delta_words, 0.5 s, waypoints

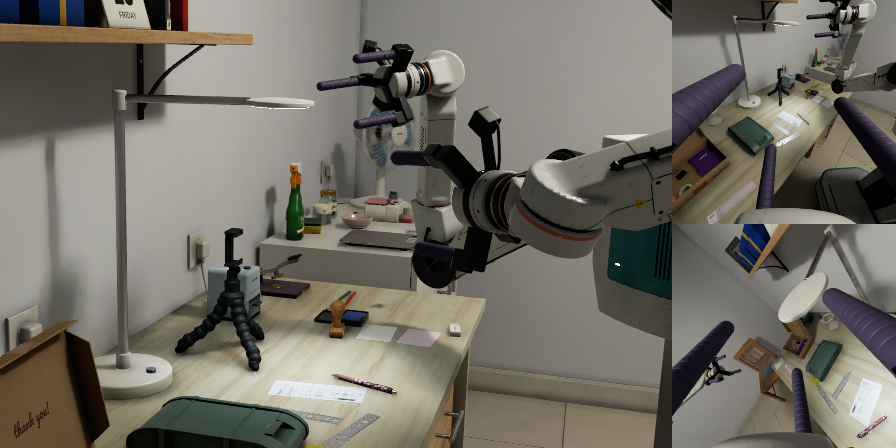R 21 85 1628, -75 10 -65, -66 -4 75, 116. L 125 180 1088, -41 11 90, 86 -27 43, 116. Camera 1372, 1 20 98, 100 -3 0

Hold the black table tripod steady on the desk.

R left 101 up 21 away 109 tipaway 27 cw 2 tipright 20 L right 0 tipaway 0
